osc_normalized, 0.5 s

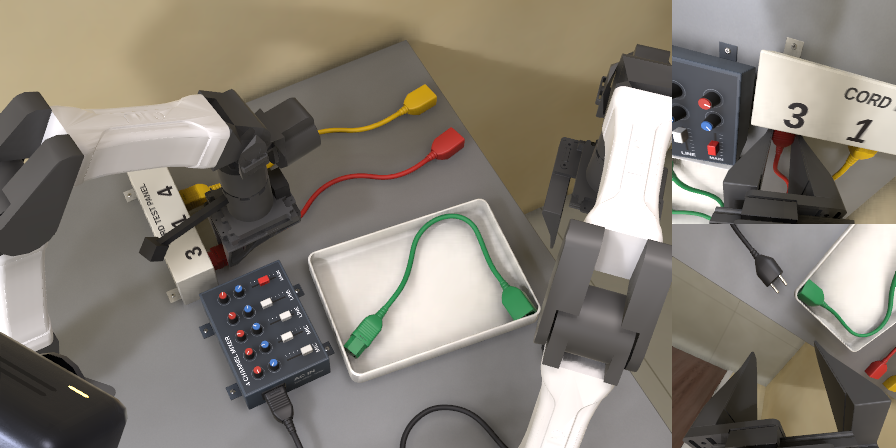R 400 -292 118, -1 2 -100, -3 100 2, 75. L 301 135 29, 1 -2 -100, 68 73 -1, 25. Camera -198 -225 1120, 46 19 -87, 33 -94 -3

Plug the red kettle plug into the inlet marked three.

[0.000, 0.000, 0.000, 0.000, 0.000, 0.000, -1.00, -0.018, -0.009, 0.002, -0.004, -0.013, -0.140, 0.61]
